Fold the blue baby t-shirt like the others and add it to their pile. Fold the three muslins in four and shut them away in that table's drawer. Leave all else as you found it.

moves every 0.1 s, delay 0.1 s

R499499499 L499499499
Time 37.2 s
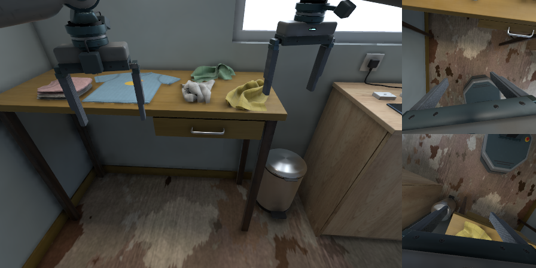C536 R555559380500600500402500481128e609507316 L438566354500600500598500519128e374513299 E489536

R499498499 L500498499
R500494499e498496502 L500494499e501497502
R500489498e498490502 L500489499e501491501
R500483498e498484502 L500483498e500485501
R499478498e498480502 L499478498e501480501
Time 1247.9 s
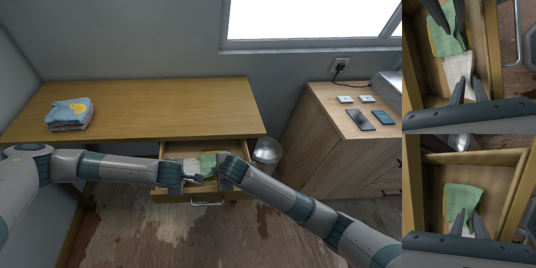C549 R508685355490588547504548412024e588642282 L472687349506590543504543410022e387604313 E497549

R500495497 L500496499
R500495492 L500495495
R500493487 L501492492
R500490485500500500503 L501488490500500500503
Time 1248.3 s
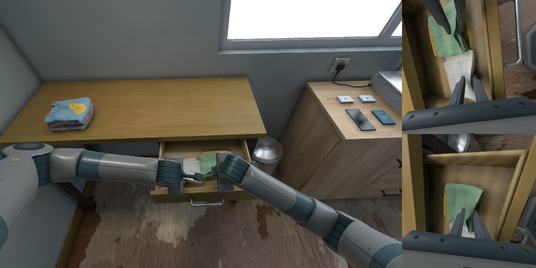C549 R508683354490588547504547412024e588642282 L472686349506590543504543410022e387604313 E497549

R500483485 L501482490
R501476488 L501476491
R500468492 L500468494
R500462497500500500503 L500463498500500500503
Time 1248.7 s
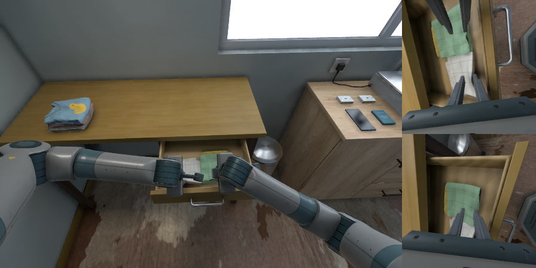C549 R508677350489588547504548412027e589642282 L473680346506590543504543410025e386602313 E497549

R501459502 L499458503e496475512
R502459505 L498458506
R502465506 L497463508
R502473506 L497471508
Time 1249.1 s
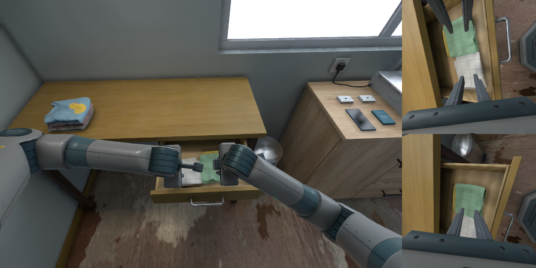C549 R509664350489588547504548412030e588639287 L472666347506590543504543410028e384595317 E497549

R501483504 L498482505
L499491502
R501497500
hold
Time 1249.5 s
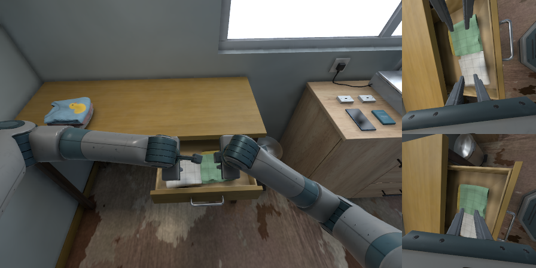C549 R509658352489588547504547412030e587637292 L472660349506590543504543410028e383590318 E497549

hold
hold
R500497492502500500500 L494495499500500500503
R499494484504500500500 L488490498500500500506
R498492474506500499500 L479484496
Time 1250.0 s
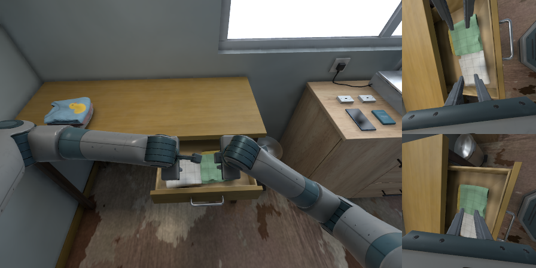C549 R509658351489587548504548413030e587637291 L470659349506590543504543410034e383590318 E497549

R497491467508501499500e498511482 L473481494500500500504
R495492461509501499500 L467479493
R494495459510501499500 L464479493500500500504
R492499457511501499500 L462480492
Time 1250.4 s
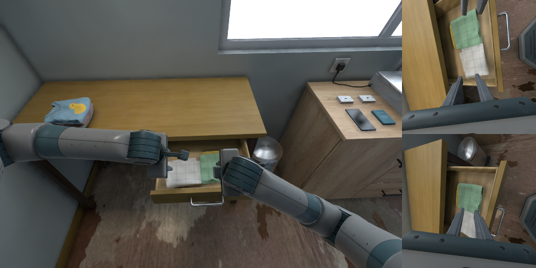C549 R508656340490582556504556417030e587640286 L461653348506590543504543410042e374585315 E497549

R489504457511502499500 L462481491500500500504
R487508457511502498500 L462482490e464479476
R485511459511502498500 L462482489500500500504
R485515461511502498500e486521455 L461483488
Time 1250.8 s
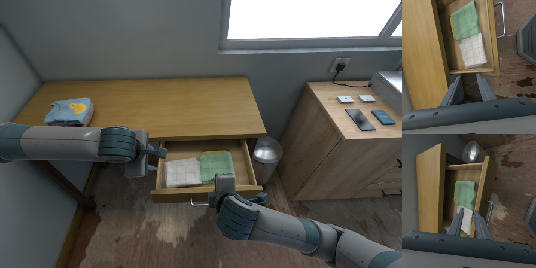C549 R504657326493574566503567426030e584646276 L448647345507590543504543410050e362579307 E497549

R486519464510502499500e487522440 L461485486499500500504
R487526467510501499500e491520428 L461485486
R489532471509501499500e497514435 L461486485500500501504
R492534480508501499500 L462488484
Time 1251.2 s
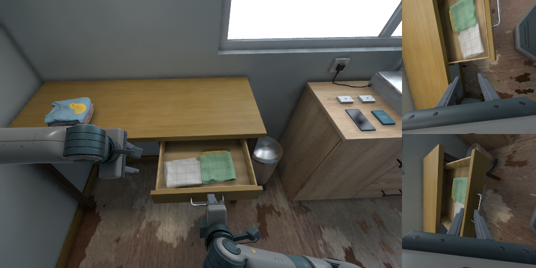C549 R500665314496566575503575434030e580653258 L435642341507590542504542409058e349572296 E497549

R495531490506501500500 L464490485
R498524503504500500500 L470492487
R500517512 L477494490
R501510512 L487496493
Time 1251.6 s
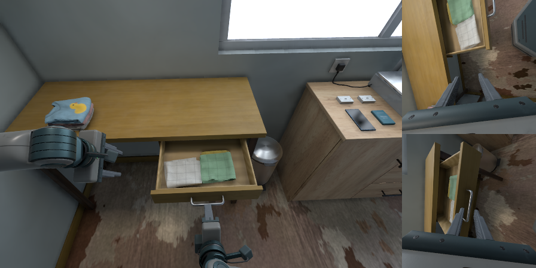C549 R498675312497561579503579439030e581655247 L423639336506590543504543410058e340568283 E497549

hold
L499499498
hold
hold
hold
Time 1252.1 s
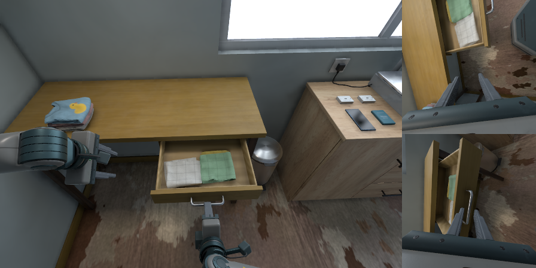C549 R498677314497561579503579439030e582655248 L420638335506590543504543410058e337566279 E497549

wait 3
R501503504 L502499499
R501507509
R501511514
R501512516
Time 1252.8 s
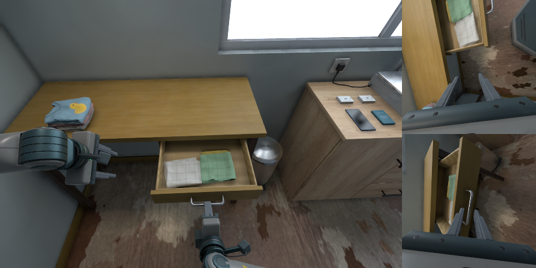C549 R498678316497561579503579439030e582655249 L420638335506590543504543410058e337566279 E497549

R500512516
R500511514
R500507509
hold
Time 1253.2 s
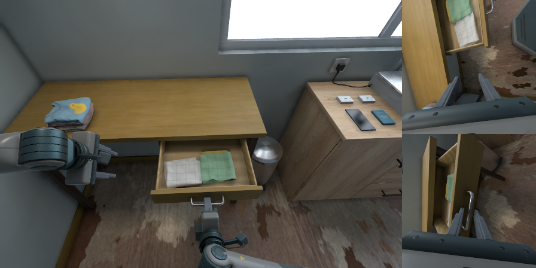C549 R498682321497561579503579439030e582654251 L420638335506590543504543410058e337566279 E497549

hold
R501499500500500500470
hold
hold
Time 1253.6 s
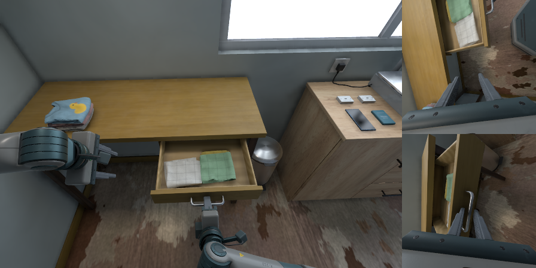C549 R498683322497561579503579439012e582654252 L420638335506590543504543410058e337566279 E497549

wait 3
R500498506
R500498513e499498512
R500498521e498497518
R500498527
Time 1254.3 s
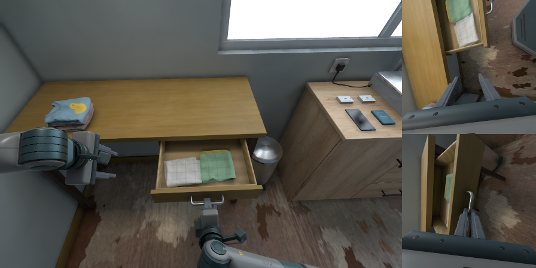C549 R497683324497561579503579439010e582654253 L420638335506590543504543410058e337566279 E497549

R499498529
R499498530
R499498529
R499498529
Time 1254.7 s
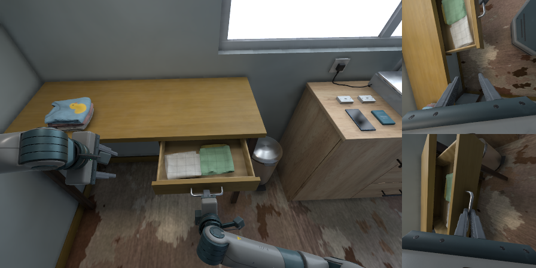C549 R497683333497561579503579439010e581653259 L420638335506590543504543410058e337566279 E497549

R500498526
R500498523
R500498515
hold
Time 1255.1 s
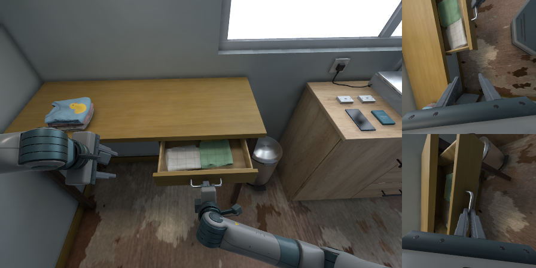C549 R497683341497562579503579439010e580652264 L420638335506590543504543410058e337566279 E497549

hold
hold
R500498506
R500498511
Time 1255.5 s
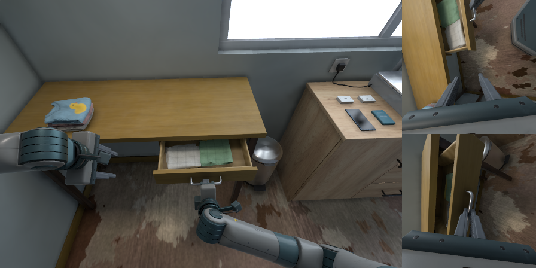C549 R497683343497561579503579439010e579652265 L420638335506590543504543410058e337566279 E497549

R500497518e498496515
R500497523
R500497527
R499497530
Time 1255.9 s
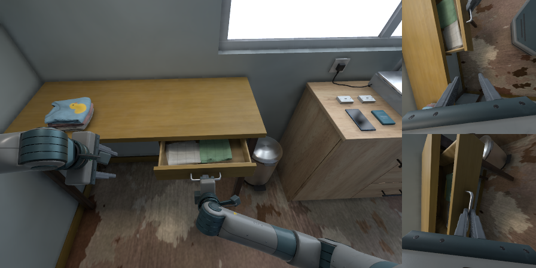C549 R496683349497561579503579439010e579651269 L420638335506590543504543410058e337566279 E497549

R499497530
R499497530
R499497530
R499497530
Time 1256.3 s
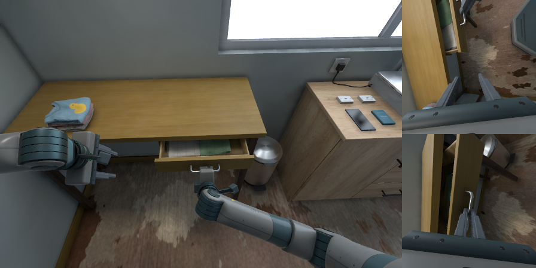C549 R496683359497562579503579439010e577649275 L420638335506590543504543410058e337566279 E497549

R500497530
R500497530
R500496531
R499496530
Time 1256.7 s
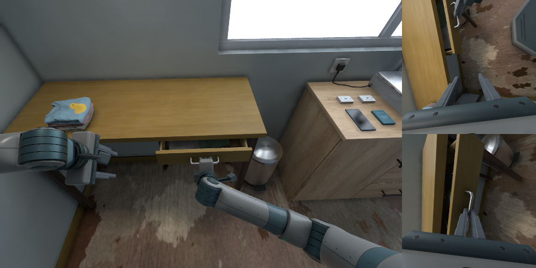C549 R496683368497562579503579439010e575647280 L420638335506590543504543410058e337566279 E497549

R499496529e494491520
R500496527
R500496523
R500496519
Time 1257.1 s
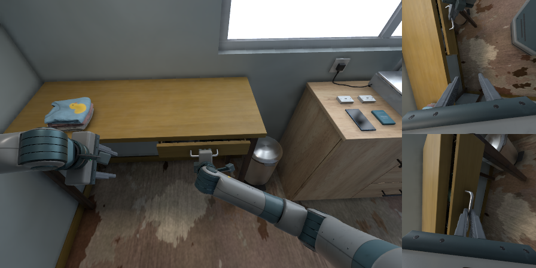C549 R495683378497562579503579438010e573645286 L420638335506590543504543410058e337566278 E497549

R500496515
R500496512
R500496510
R501496508
